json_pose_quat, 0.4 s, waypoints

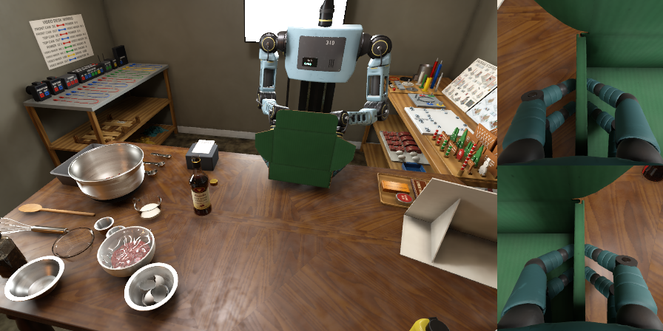R 521 -115 955, 64 2 -76, 4 -100 0, 3, tips 19 -10 129, 19 9 129, -19 9 129, -19 -11 127. L 512 116 954, 64 1 -77, 3 -100 1, 6, tips 19 12 129, 19 -10 128, -19 -10 128, -19 11 128. Base. Camera 1423 59 1581, -79 -24 -56, -29 96 -1
{"right": {"position": [0.521, -0.115, 0.955], "rotation": [0.005, -0.939, -0.021, -0.343], "gripper": 0.003, "thumb": [0.019, -0.010, 0.129], "index": [0.019, 0.009, 0.129], "middle": [-0.019, 0.009, 0.129], "ring": [-0.019, -0.011, 0.127]}, "left": {"position": [0.512, 0.116, 0.954], "rotation": [0.002, -0.940, -0.015, -0.341], "gripper": 0.006, "thumb": [0.019, 0.012, 0.129], "index": [0.019, -0.010, 0.128], "middle": [-0.019, -0.010, 0.128], "ring": [-0.019, 0.011, 0.128]}, "base": [0.000, 0.000, 0.000]}

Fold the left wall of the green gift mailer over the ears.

{"right": {"position": [0.514, -0.115, 0.925], "rotation": [0.002, -0.939, -0.003, -0.344], "gripper": 0.000, "thumb": [0.018, 0.007, 0.121], "index": [0.019, -0.014, 0.115], "middle": [-0.019, -0.015, 0.114], "ring": [-0.019, 0.006, 0.118]}, "left": {"position": [0.512, 0.117, 0.925], "rotation": [-0.005, -0.939, 0.000, -0.343], "gripper": 0.000, "thumb": [0.019, 0.009, 0.127], "index": [0.019, -0.005, 0.126], "middle": [-0.019, -0.005, 0.126], "ring": [-0.019, 0.005, 0.125]}}
